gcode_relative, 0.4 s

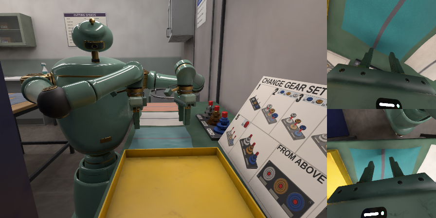R 377 72 70, 0 -1 -100, -92 39 -1, 44. L 472 253 73, -1 1 -100, -97 26 1, 45. Base. Camera 1017 -241 322, -79 56 -26, 58 81 -1

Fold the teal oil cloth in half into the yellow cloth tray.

T1 G91 G1 X-0.5 Y13.3 Z-31.6 A0.0 B-0.1 C-9.3 S44.0
T2 G91 G1 X8.4 Y-11.6 Z-31.6 A-0.2 B0.1 C-15.9 S44.9
